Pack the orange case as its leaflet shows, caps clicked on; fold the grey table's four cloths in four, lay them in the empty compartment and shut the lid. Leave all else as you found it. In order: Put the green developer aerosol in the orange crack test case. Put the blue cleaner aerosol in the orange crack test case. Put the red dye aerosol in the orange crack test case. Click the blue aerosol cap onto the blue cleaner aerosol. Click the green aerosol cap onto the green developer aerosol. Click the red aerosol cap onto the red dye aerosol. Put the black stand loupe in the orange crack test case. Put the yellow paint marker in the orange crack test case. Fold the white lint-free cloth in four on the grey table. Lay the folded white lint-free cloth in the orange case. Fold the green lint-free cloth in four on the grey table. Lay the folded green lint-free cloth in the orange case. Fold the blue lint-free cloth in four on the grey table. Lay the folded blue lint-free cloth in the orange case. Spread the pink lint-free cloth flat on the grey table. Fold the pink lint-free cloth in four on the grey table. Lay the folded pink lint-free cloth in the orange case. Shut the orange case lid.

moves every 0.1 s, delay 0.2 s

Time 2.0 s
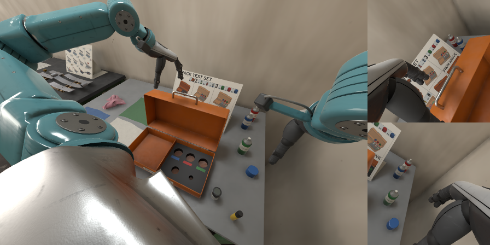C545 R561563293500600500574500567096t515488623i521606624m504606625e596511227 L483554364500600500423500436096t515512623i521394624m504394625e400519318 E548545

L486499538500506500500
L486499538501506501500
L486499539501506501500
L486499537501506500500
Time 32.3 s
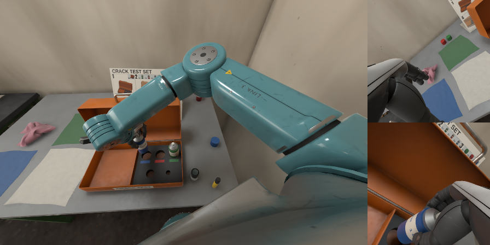C548 R452607319501600500515500599037t515519624i521571625m504571625e511533319 L327552250500600500519500402096t515512623i521394624m504394625e372537181 E474549

R501519499e502520500
R501515500e501516499
R500511500e501512499
R500506500
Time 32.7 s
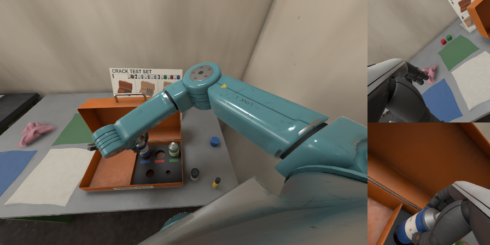C548 R452616319500600500515500599037t516519624i521571625m504571625e512543320 L327552250500600500519500402096t515512623i521394624m504394625e372537181 E474549

hold
hold
hold
hold
R500500499
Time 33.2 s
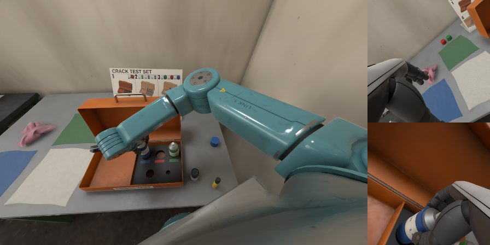C548 R452618319500600500515500599037t516519624i521571625m504571625e512546319 L327552250500600500519500402096t515512623i521394624m504394625e372537181 E474549

R501501499500500499500
hold
R501502499
R501504499e502509500
R500506500
R500507501
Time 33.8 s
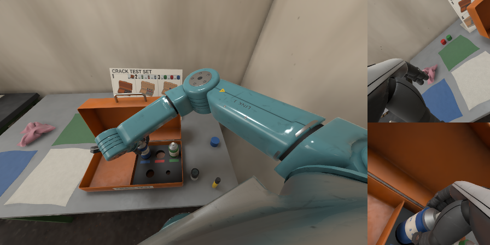C548 R452619319501600500515500599037t516519624i521571625m504571625e512547319 L327552250500600500519500402096t515512623i521394624m504394625e372537181 E474549

R500508500
R500508500e501510498
R500507500e501510498
R500506500
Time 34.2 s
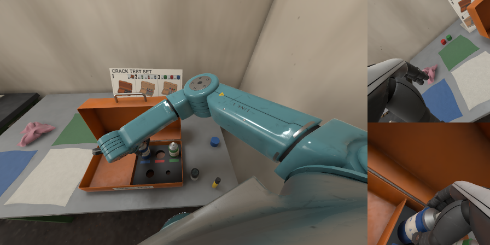C548 R452622319501600500515500599037t516519624i521571625m504571625e512550319 L327552250500600500519500402096t515512623i521394624m504394625e372537181 E474549

R500505500
R500504500
hold
hold
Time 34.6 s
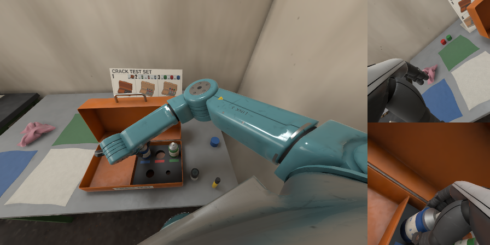C548 R452625319501600500515500599037t516519624i521571625m504571625e513553318 L327552250500600500519500402096t515512623i521394624m504394625e372537181 E474549

R500502500t500512498i499492499m501495499
R500502500499500499500t499500500i500499500m500499500
Rt500499500i500501500m500501500
Rt500499500i500502500m500502500
Rt500499500i500502500m500503500
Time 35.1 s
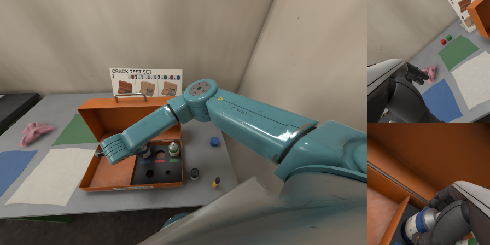C548 R452625319501600500515500599038t516518624i521572625m504571625e512553318 L327552250500600500519500402096t515512623i521394624m504394625e372537181 E474549

Rt500498500i500503500m500503500
Rt500492500i500509500m500509500
Rt500489500i500513500m500513500
Ri500510500
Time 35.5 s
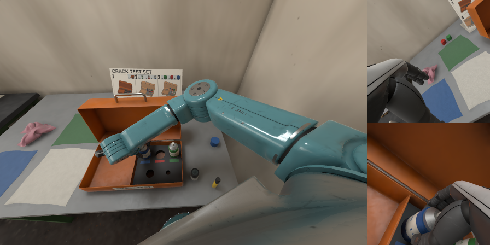C548 R452625319502600499515501599043t516516624i521575625m504575625e512553318 L327552250500600500519500402096t515512623i521394624m504394625e372537181 E474549

Rt499496500
hold
hold
hold
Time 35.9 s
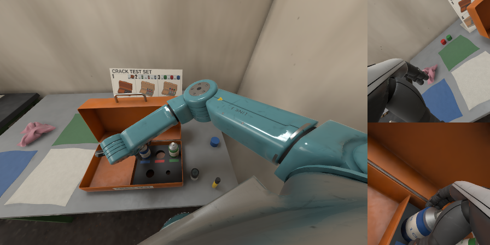C548 R452625319502600499515501599066t515506625i521587625m504587625e512553318 L327552250500600500519500402096t515512623i521394624m504394625e372537181 E474549

hold
R500492500
R500484500500500501500
R500475500
R501469500
R504464501501500500500
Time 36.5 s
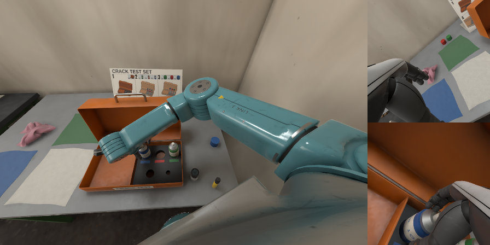C548 R452622319501600499515501599066t515506625i521587625m504587625e513552319 L327552250500600500519500402096t515512623i521394624m504394625e372537181 E474549

R510464501
R524473502500503501500
R539484504500506500500e529482516
R548492505500507500500e532482515
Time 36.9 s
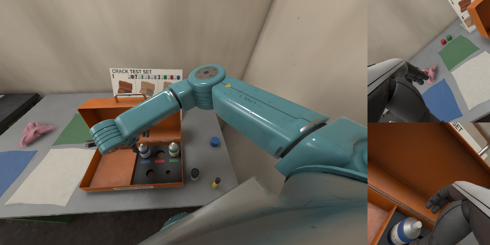C548 R454608319500600500515500599066t515506625i521587625m504587625e516543322 L327552250500600500519500402096t515512623i521394624m504394625e372537181 E474549

R551496505500507499500e534477513
R551498505499507499500e534472510
R551499505499507499500e535477508
R551499505499507499500
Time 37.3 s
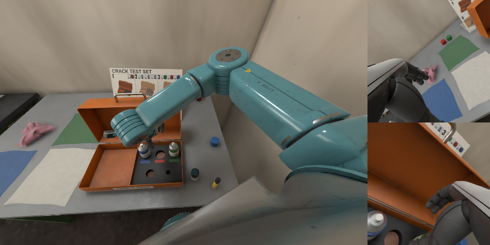C548 R473603321499600501524500597066t515506625i521587625m504587625e529535328 L327552250500600500519500402096t515512623i521394624m504394625e372537181 E474549

R551499505500507499500
R550499508500506499500
R548499512
R543501518500496500500
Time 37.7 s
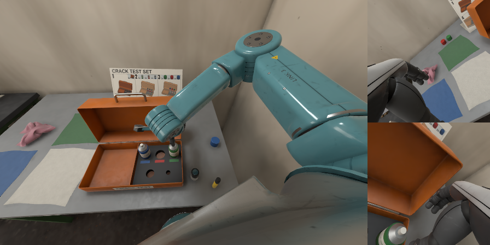C548 R494602323500600500533500594066t515506625i521587625m504587625e545529331 L327552250500600500519500402096t515512623i521394624m504394625e372537181 E474549

R539502524500489500500
R536502528500485500500
R534501530500484499500
R531501531500484499500
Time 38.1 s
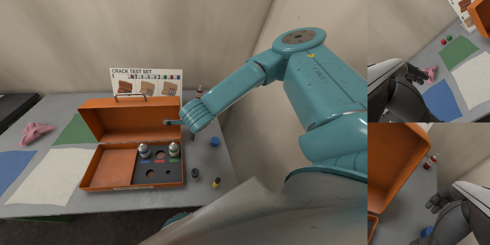C548 R513602330499600500529500596066t515506625i521587625m504587625e569528330 L327552250500600500519500402096t515512623i521394624m504394625e372537181 E474549

R527502534500485500500e551512473
R519502541500490500500e532514481
R511502547501495500500e513506492
R503502550501497500500
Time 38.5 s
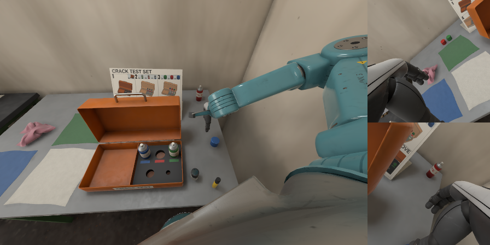C548 R526603344500600499506501600066t515506625i521587625m504587625e593530320 L327552250500600500519500402096t515512623i521394624m504394625e372537181 E474549

R499502551
R498502551500499500500
R498502551500498501500
R498502551
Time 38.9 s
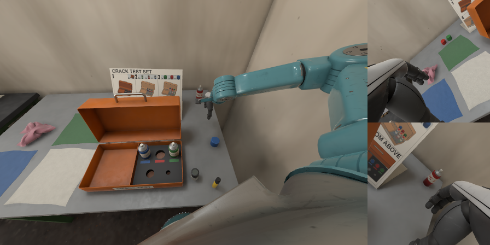C548 R528604364500600499500501600066t515506625i521587625m504587625e595531319 L327552250500600500519500402096t515512623i521394624m504394625e372537181 E474549

R498502551501498500500
R498502551
R497502550501498500500
R497502547
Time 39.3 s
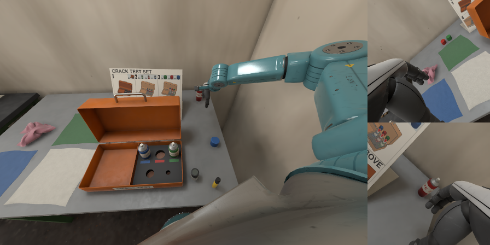C548 R528605386500600499497501600066t515506625i521587625m504587625e587532324 L327552250500600500519500402096t515512623i521394624m504394625e372537181 E474549

R497502543
R497501535500499501500
R497501526
R498501514501499500500
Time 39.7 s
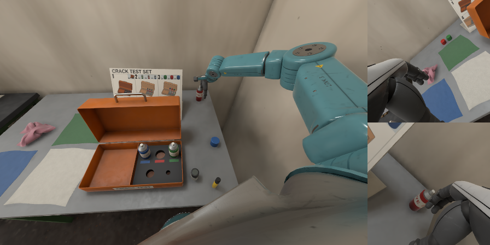C548 R528606406500600499496501600066t515506625i521587625m504587625e574535329 L327552250500600500519500402096t515512623i521394624m504394625e372537181 E474549

hold
R499500500
hold
hold
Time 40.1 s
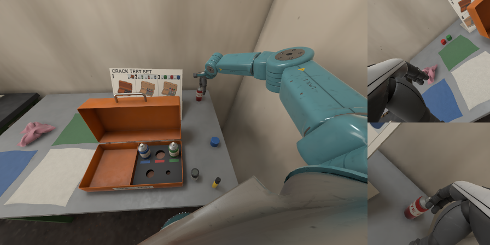C548 R527606413500600500494500600066t515506625i521587625m504587625e568537330 L327552250500600500519500402096t515512623i521394624m504394625e372537181 E474549

R501500500
R503500500500501500500 B500500502
R506500499 B500500504
R509500499500501500500 B500500506
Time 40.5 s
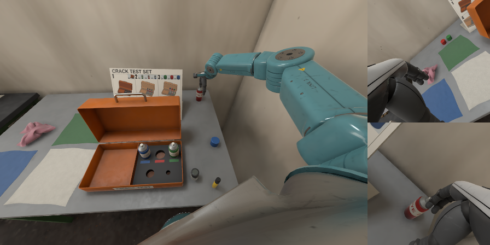C548 R528606413500600500494500600066t515506625i521587625m504587625e568537330 L327552250500600500519500402096t515512623i521394624m504394625e372537181 E474549

R512500498500502500500e508495498 B500500509
R515500498500503500500 B500500511
R518499497500503500500 B500500513
R520500496500503500500 B500500514
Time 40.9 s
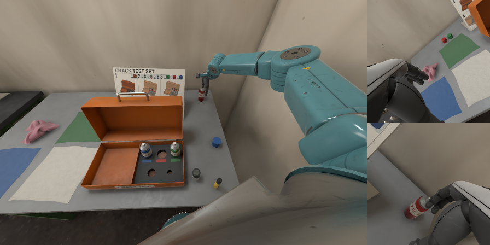C548 R532606413500600500497500600066t515506625i521587625m504587625e571536329 L327552250500600500519500402096t515512623i521394624m504394625e372537182 E474549

R523500496500503500500 B500500516
R525500496500503500500 B500500517
R527500495500504500500 B500500519
R528500494499505500500 B500500520
